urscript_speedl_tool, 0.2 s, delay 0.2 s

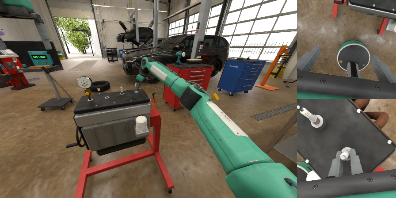R -90 288 712, -43 90 11, 27 1 96, 16. L -400 0 363, 0 100 0, 95 0 32, 110. Camera 336, 0 47 88, 100 0 0

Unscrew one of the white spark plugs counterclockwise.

speedl(in_tool([-0.002, 0.001, -0.002, 0.05, 0.00, -0.04]), a=5) # right
rq_move(170) # right
speedl(in_tool([0.000, -0.001, 0.000, 0.00, 0.00, 0.00]), a=5) # left
rq_move(0) # left
